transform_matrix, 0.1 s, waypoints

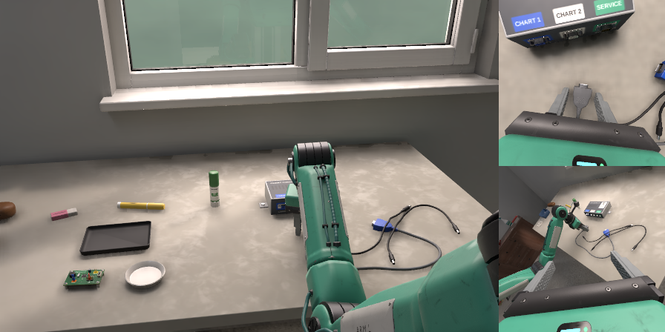R 556 -57 292, 33 76 -56, 70 -59 -40, 110. L 728 294 14, 24 -7 -97, -31 -95 0, 50. Camera -142 473 590, 91 -4 -42, -5 -100 -1
right matrix: 0.635 0.699 0.329 0.556 0.258 -0.594 0.762 -0.057 0.728 -0.399 -0.558 0.292; gripper: 0.110
left matrix: 0.922 -0.307 0.237 0.728 -0.298 -0.952 -0.073 0.294 0.248 -0.003 -0.969 0.014; gripper: 0.050

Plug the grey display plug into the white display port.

right matrix: 0.635 0.699 0.330 0.556 0.258 -0.594 0.762 -0.057 0.728 -0.399 -0.557 0.292
left matrix: 0.923 -0.297 0.245 0.728 -0.288 -0.955 -0.076 0.294 0.257 0.000 -0.966 0.013; gripper: 0.010
